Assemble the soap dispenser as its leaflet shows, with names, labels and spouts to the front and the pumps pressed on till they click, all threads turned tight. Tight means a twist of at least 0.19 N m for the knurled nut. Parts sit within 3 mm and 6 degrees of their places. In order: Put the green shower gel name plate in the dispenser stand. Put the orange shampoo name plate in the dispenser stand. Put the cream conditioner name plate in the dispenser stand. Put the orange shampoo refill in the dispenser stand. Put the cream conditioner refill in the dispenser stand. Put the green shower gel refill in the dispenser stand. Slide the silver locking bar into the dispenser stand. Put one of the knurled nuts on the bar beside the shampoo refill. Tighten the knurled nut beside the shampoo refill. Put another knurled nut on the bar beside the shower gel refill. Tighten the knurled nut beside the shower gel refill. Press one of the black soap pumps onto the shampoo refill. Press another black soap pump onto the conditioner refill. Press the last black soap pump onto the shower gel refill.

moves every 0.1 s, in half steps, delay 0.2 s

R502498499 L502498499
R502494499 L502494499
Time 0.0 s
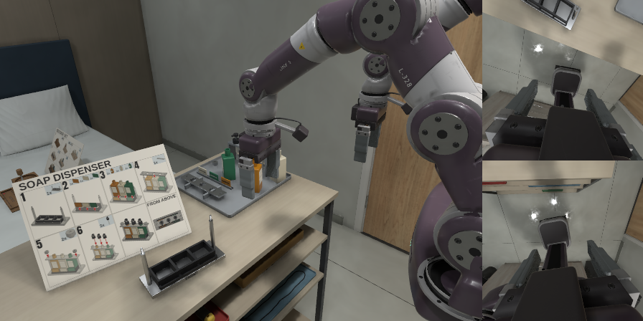C527 R579597449499600500557500582094e630499424 L509598414500600500558500582094e553508372

R502480499e500482500 L502480499e500482500
R503464497e500464500 L502462499e500464500
R503450497e502454499 L503450497e502454499
R503446497e506456498 L503446497e503454497
R502450499e502456499 L502450499e502456499
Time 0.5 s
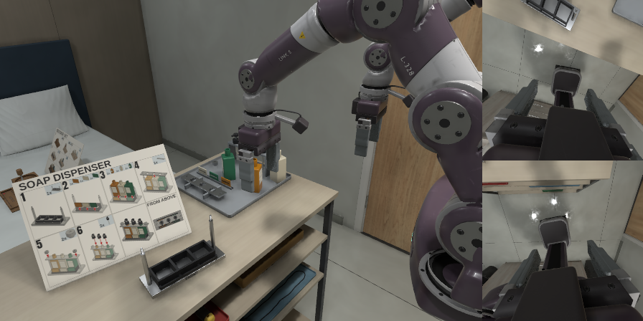C527 R579590449499600500557500582094e630493423 L509591414500600500558500582094e553502372

R500454500e498456501 L502454499e500458500
R500458500e498458501 L502458499e500458500
R502462499e498458501 L502462499e498460501
R503474497e494464502 L502474499e495466504
hold
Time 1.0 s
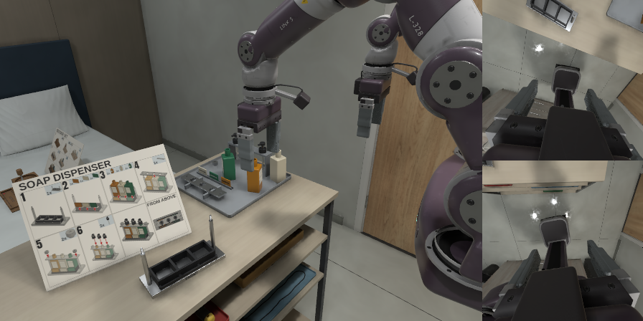C527 R579579449499600500558501582094e630482423 L509580414500600500558500582094e553491371

hold
R502498499
hold
hold
B500500501
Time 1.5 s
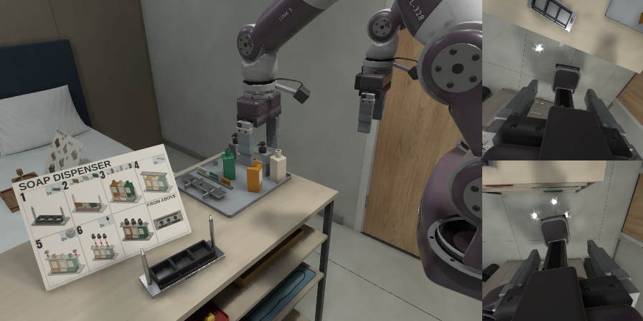C527 R579577449500600500558500582094e630480423 L509578414500600500558500582094e553489372

B501498506
B502495513
B502492521
B503489528
B505486536
B506483543
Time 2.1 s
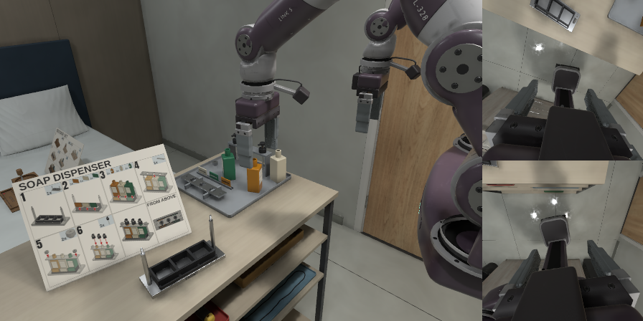C527 R576577449500600500554500584094e628480427 L507578411500600500554500584094e554489371

B506481550
B507478556
B509476562
B510474567
B510473572
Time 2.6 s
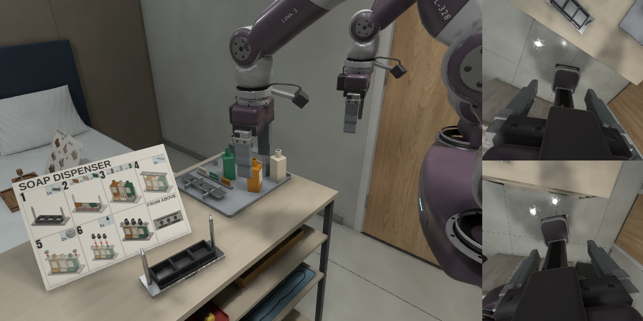C527 R566577450500600500538500593094e620480438 L505578400500600500538500592094e558489369

B511471577
B511470580
B512469582
L502498500 B512468584
B512467586
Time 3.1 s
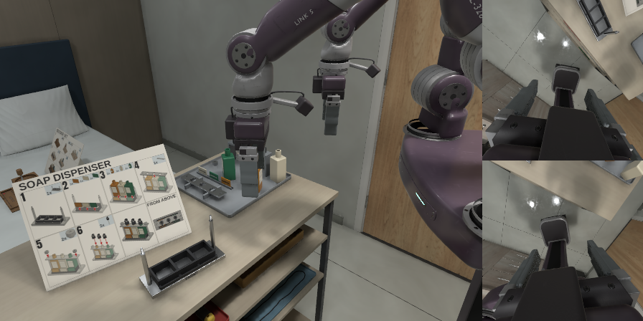C527 R550577447500600500511500599094e604480451 L505578383500600500511500599094e564489367

B512468586
B513468585
B513468585
B512468583
B511470581
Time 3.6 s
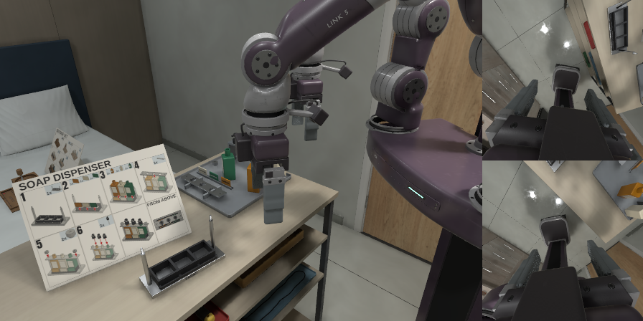C527 R535577440500600499483500598094e588480458 L510578366500600500483500599094e570489367

B511471578
B511472573
B510473569
B509476564
B508478559
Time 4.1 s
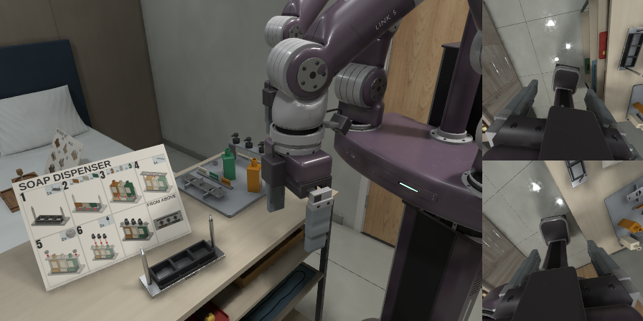C527 R521577428500600499453500588094e564480461 L520578349500600500453500588094e578489369

B507480553
B506482546
B505485539
B504488532
B503491524
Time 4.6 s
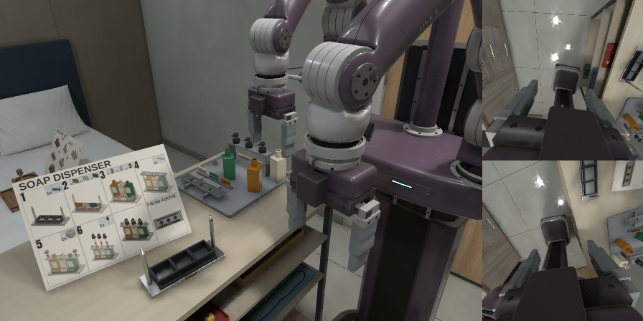C527 R515577418500600500437500578094e553480460 L528578341500600500437500578094e581489371

B502494516
B501497508
hold
hold
hold
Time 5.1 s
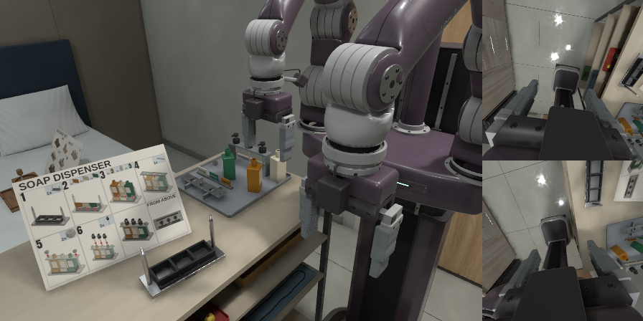C527 R513577414500600499431501573094e548480458 L533578338500600500431500573094e583489372

hold
hold
E491501
E469504
E436507
E403511
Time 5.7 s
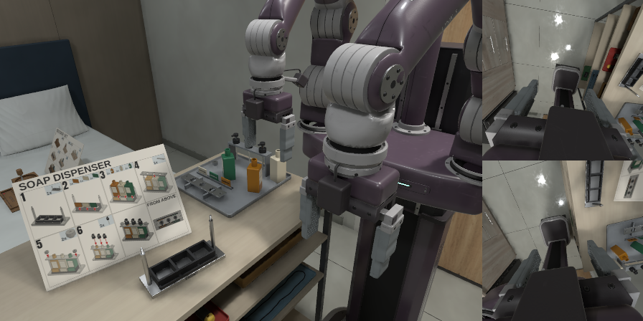C527 R513577414500600499431500573094e548480458 L533578338500600500431500573094e583489372

E376514
E360516
E357517
E368516
E392513
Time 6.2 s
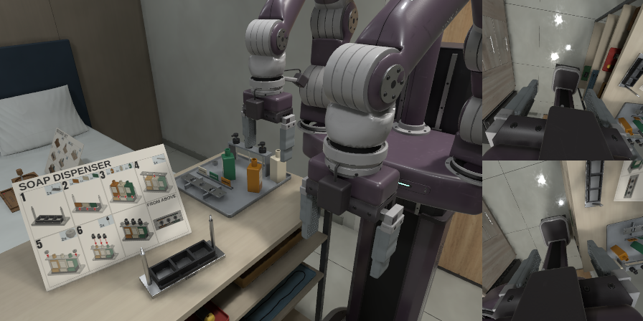C527 R513577414500600499431500573094e548480458 L533578338500600500431500573094e583489372

E426509
hold
hold
hold
hold
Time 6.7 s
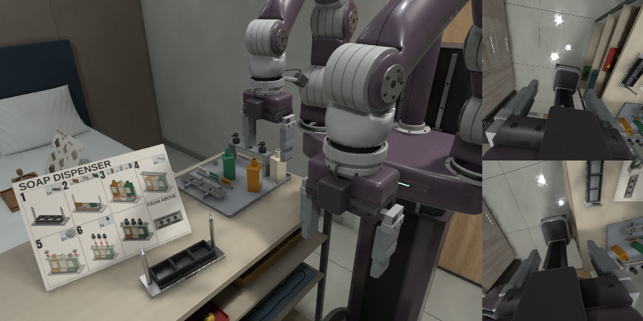C527 R513577414500600499431500573094e548480458 L533578338500600500431500573094e583489372

hold
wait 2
R495506526500508500500
R488514550500516500500e502490510 Le500502500
R479524582500524500500e502490514
R471532604500532500500e500494517
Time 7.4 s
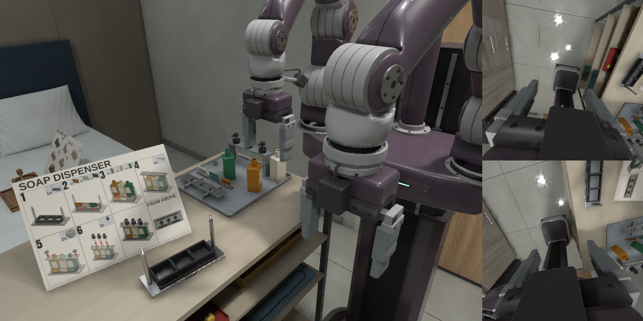C527 R512578417500600499434501575094e548479459 L533578338500600500431500573094e583489372

R466538619501536502500e495500515
R465538622503538501500e485504506
R468540623503540501500e472506505
R468540623503540501500
R466538624504538500500
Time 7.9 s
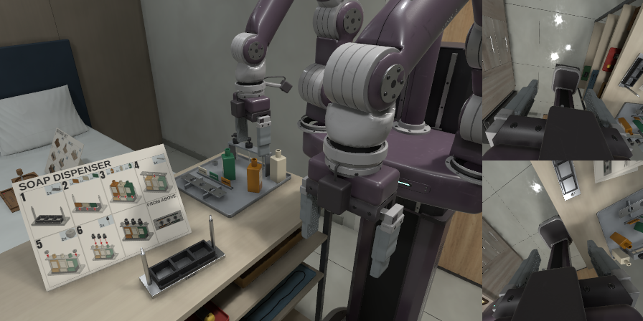C527 R503588445501600498460502592094e545479462 L533578338500600500431500573094e583489372

R466538624505538502500
R466540624505538502500
R466540624504538500500
R466540624504540500500
R466540624505540502500
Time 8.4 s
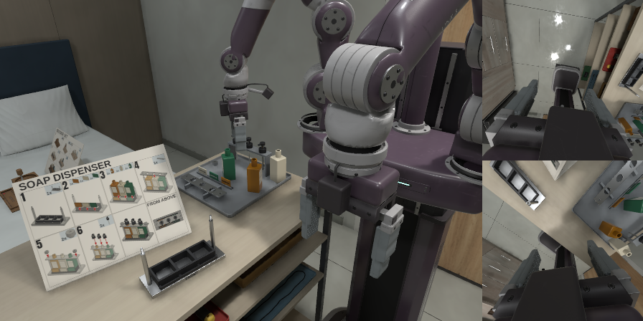C527 R493599477501600498494502600094e528484472 L533578338500600500431500573094e583488372

R466540624505538502500
R466538624504538500500
R466538624504540500500
R465540622504540500500
R465540622504538500500
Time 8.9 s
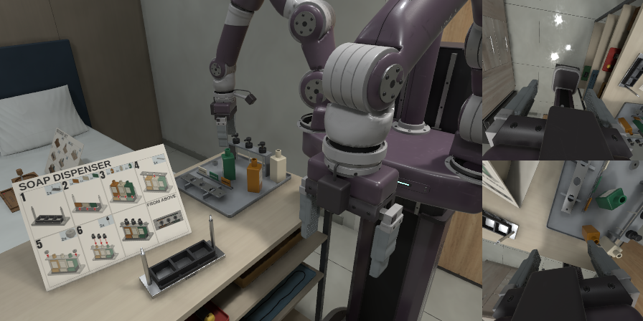C527 R483609509500600498529502596094e514495492 L533578338500600500431500573094e583488372

R465540622504538500500
R466538619504538500500
R468536614503536501500
R473534595503530501500
R480530573503524503500
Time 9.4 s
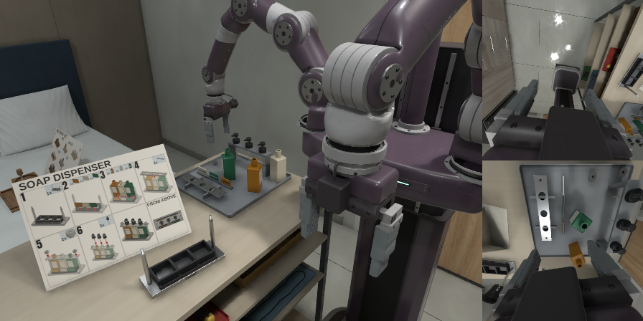C527 R474620540501600499560500580094e507514511 L533578338500600500431500573094e583488372

R488530546505514502500
R494530522503506501500
R499518507
hold
hold
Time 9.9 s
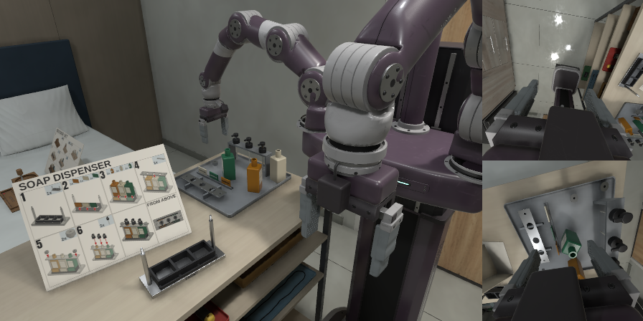C527 R469629554501600499571500570094e504525518 L533578338500600500431500573094e583488372

R502498499
hold
R502498499
hold
R504496499
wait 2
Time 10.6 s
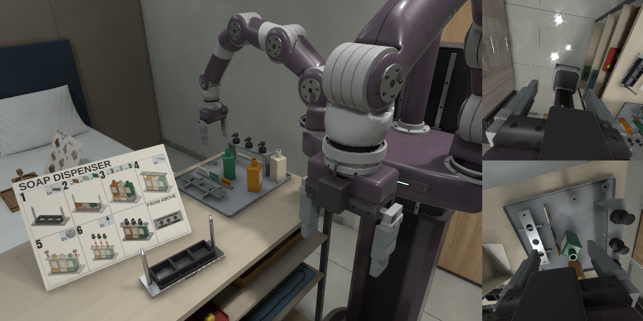C527 R469629554500600500571500570094e504524517 L533578338500600500431500573094e583488372

hold
hold
hold
R502498499
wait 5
R493516488500500500460
R483538474501498502460
R477562464501494502460
R477576464501494502476
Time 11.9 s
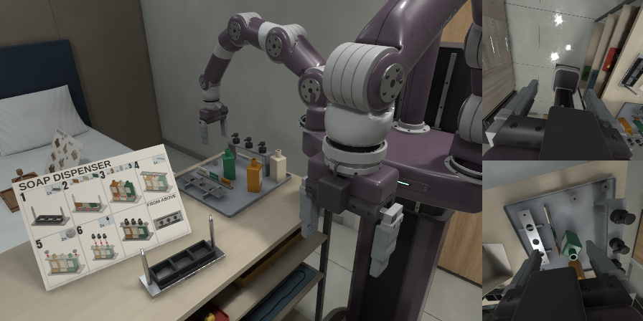C527 R468631553500600499571500570058e502527517 L533578338500600500431500573094e583488372

R485584474
R494580490
R501562497
R502540499
R502518499
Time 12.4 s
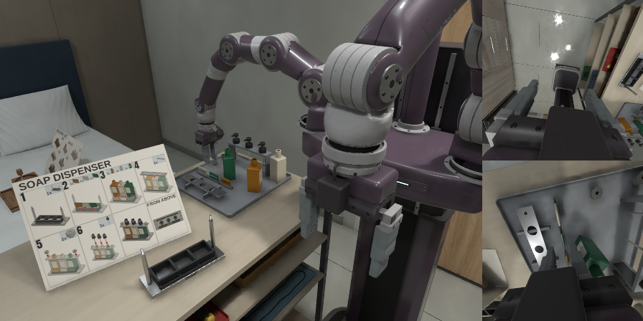C527 R464650547500600500569500572030e497540517 L532578338500600500431500573094e583488372

hold
hold
hold
hold
hold
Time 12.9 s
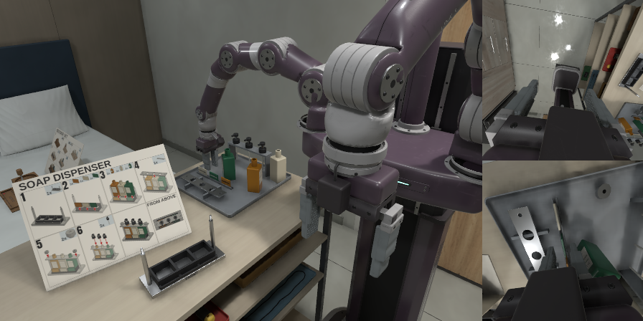C527 R464656547499600500569501572030e496544517 L533578338500600500431500573094e583488372

hold
R502512499
R502526499
R503530501
R503526501
R502520499
R502512499e493510505 Le500502500
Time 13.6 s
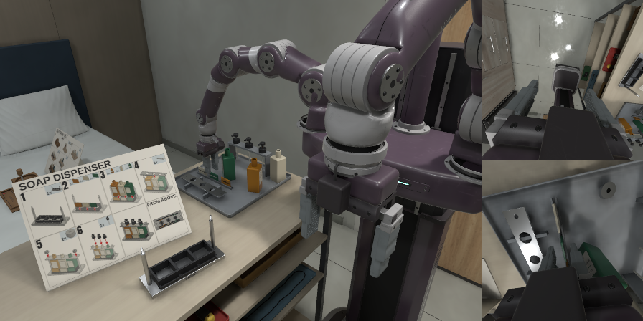C527 R464660547500600500569500572030e496549518 L533578338500600500431500573094e583488372

R502504499
hold
hold
R502498499500500500470
hold
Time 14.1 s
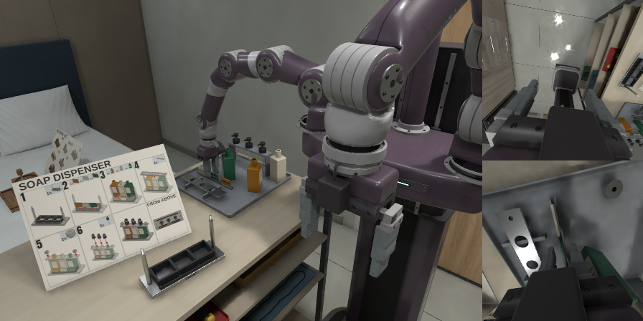C527 R464664547499600500569500572030e495551518 L533578338500600500431500573094e583489372

hold
hold
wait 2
R502478499
R503458497
R503444486500496500500
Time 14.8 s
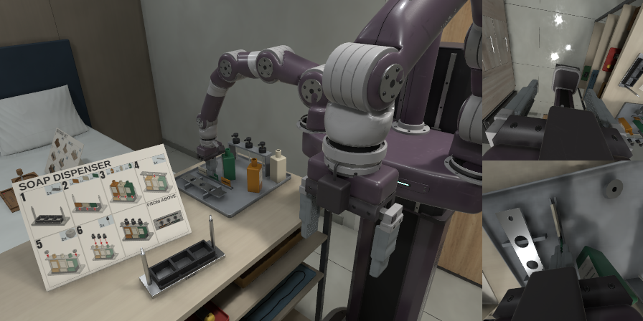C527 R464663547500600500569500572003e495550518 L533578338500600500431500573094e583489372

R503440469500490500500
R503448438500478500500
R506460407499468498500
R507464383499460498500
R507464372497456499500
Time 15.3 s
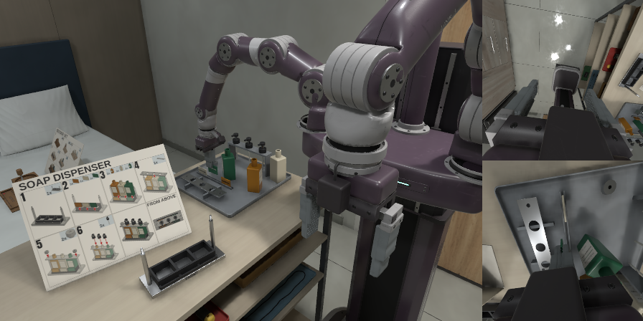C527 R464651540499600501563500578003e495537514 L533578338500600500431500573094e583489372

R505464369497454499500
R507464368497454499500
R507464368497456499500
R507464368498456501500
R506464370498454501500
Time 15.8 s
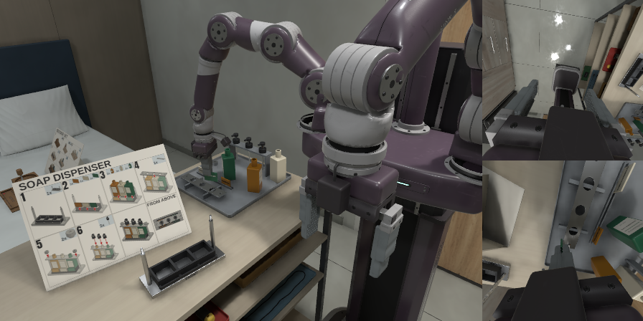C527 R465641504499600501525499597003e491519490 L533578338500600500431500573094e583489372

R508464370497454499500
R505462369497454499500
R505464369497454499500
R507464372497456499500
R506466377497458499500
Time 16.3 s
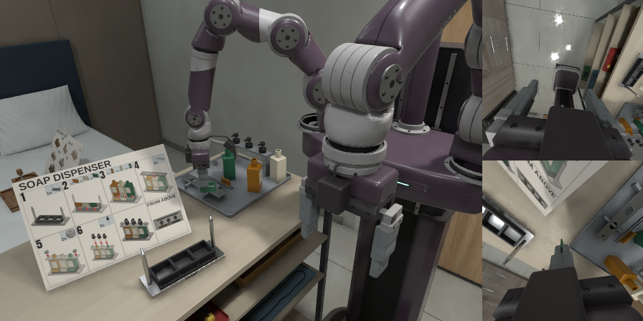C527 R466632469499600501484499599003e492509465 L533578338500600500431500573094e583489372

R505474395498464501500
R503482417498470501500
R503490443497480499500
R502496462499488498500
R502506467500488500500
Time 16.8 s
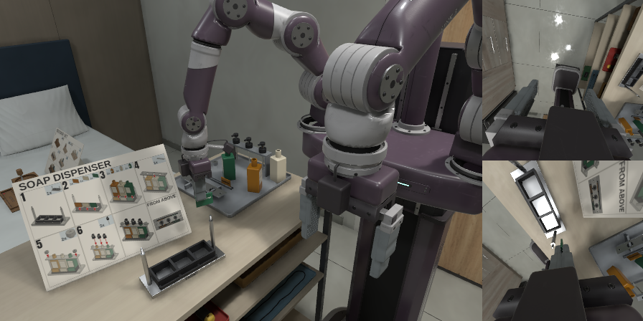C527 R467625442499600501453499588003e497506449 L533578338500600500431500573094e583489373

R502516462500486500500
R503542458498486501500
R504570457498486501500
R504586462498486501500
R503586471499490503500
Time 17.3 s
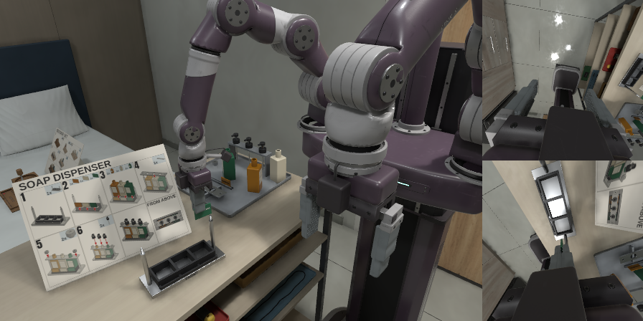C527 R467630433500600501444499583003e495510443 L533578338500600500431500573094e583489372

R502570484499494503500
R504548494
R504522500
hold
hold
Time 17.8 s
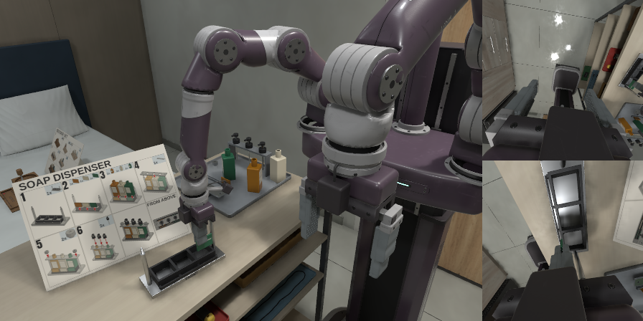C527 R468650426499600500438499578003e489527436 L532578338500600500431500573094e583488373

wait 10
R503498501
hold
hold
hold
hold
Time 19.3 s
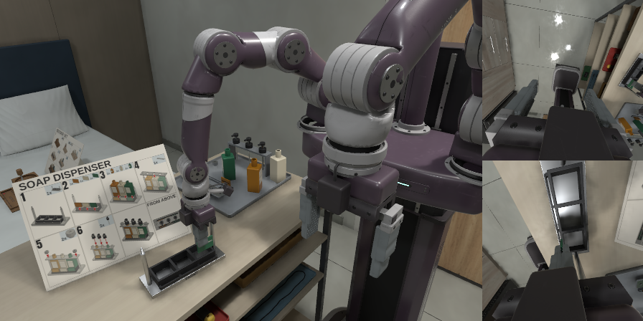C527 R468650426499600500438499578003e489527436 L533578338500600500431500573094e583489373

hold
R505512496
R505524491
R504528494
R503524497498500501500
R503520501
R501516504
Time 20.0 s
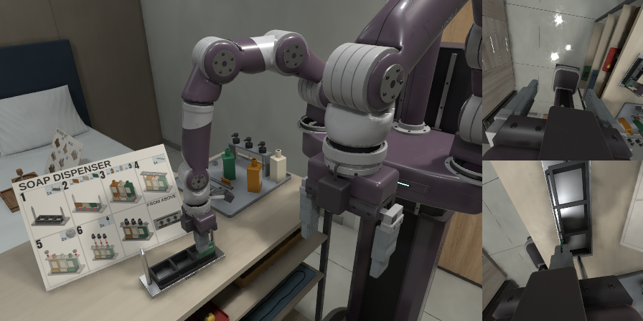C527 R468656425499600500438500578003e487532434 L533578338500600500431500573094e583489373

R501514504
R502512499500500500500
R502512499
R503512501
hold
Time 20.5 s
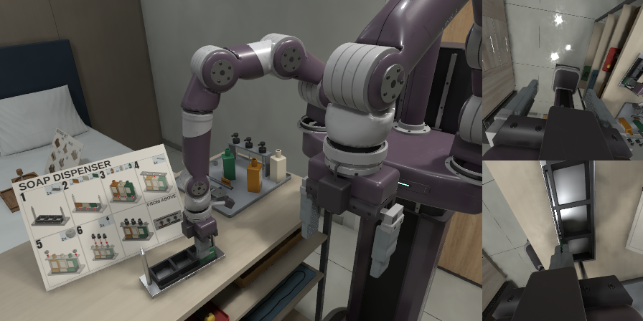C527 R468661425499600500438500578003e486536434 L533578338500600500431500573094e583489373

hold
hold
hold
R502500499500500500515
hold
hold
